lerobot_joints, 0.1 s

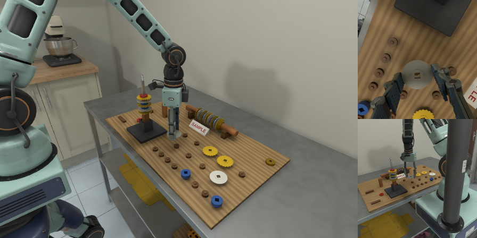R joints -20 31 -29 112 22 42 25, 478 -33 85, 0 0 -100, 74 68 0, 55. Torso joints 394. Base. Camera 92 -548 510, 54 68 -50, 79 -62 1
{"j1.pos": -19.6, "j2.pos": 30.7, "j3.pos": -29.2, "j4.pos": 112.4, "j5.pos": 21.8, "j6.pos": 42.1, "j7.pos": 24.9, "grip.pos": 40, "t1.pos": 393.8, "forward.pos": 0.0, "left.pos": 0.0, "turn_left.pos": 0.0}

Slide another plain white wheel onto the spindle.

{"j1.pos": -25.2, "j2.pos": 25.9, "j3.pos": -32.9, "j4.pos": 111.7, "j5.pos": 18.7, "j6.pos": 47.7, "j7.pos": 34.5, "grip.pos": 34, "t1.pos": 393.8, "forward.pos": -0.1, "left.pos": 0.0, "turn_left.pos": 0.0}
